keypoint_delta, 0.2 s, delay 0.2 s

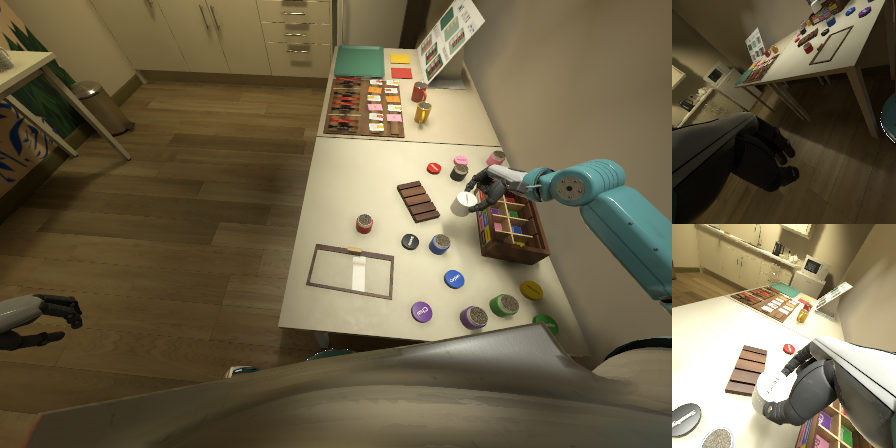R 343 474 381, -34 94 3, 9 0 100, 27, tips 15 17 124, 15 74 125, 6 45 63. L -509 480 76, 0 100 0, -52 0 -86, 12, tips 15 -33 124, 24 -60 125, 6 -61 125. Base. Head -9 57. Camera 620, 0 84 54, 100 0 0

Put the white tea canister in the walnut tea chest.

R542501519498499542514499507t501513498i501487497m500500500 L500500500t500501500 B500500500
